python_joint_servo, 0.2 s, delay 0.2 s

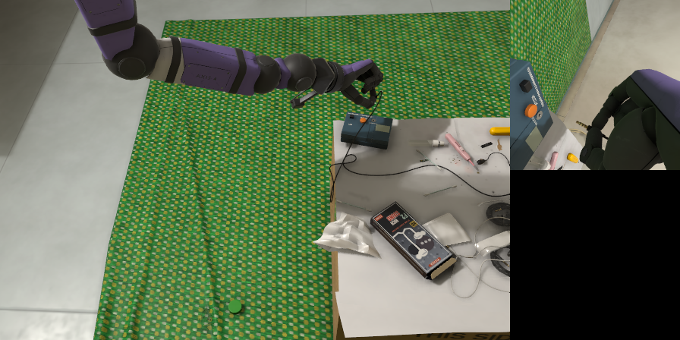R joints -16 -4 76 -9 -12 -71, 474 157 410, 76 -25 -60, 29 96 -4, 0, tips 18 40 103, 20 53 103, 7 32 70, -8 28 64, -17 31 57. Torso joints 16. Base. Camera 333 -661 1224, -12 60 -79, 99 8 -9
arm.servo_j([-0.277, -0.071, 1.327, -0.154, -0.216, -1.232])
arm.gripper.move(0.000)
arm.move_thumb(0.018, 0.040, 0.103)
arm.move_index(0.020, 0.053, 0.103)
arm.move_middle(0.007, 0.032, 0.070)
arm.move_ring(-0.008, 0.028, 0.064)
arm.move_little(-0.017, 0.031, 0.057)
torso.move(0.016)
base.move(0.000, 0.000, 0.000)

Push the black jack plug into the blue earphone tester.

arm.servo_j([-0.259, -0.065, 1.313, -0.186, -0.214, -1.255])
arm.move_thumb(0.020, 0.049, 0.097)
arm.move_index(0.021, 0.047, 0.099)
arm.move_ring(-0.009, 0.028, 0.063)
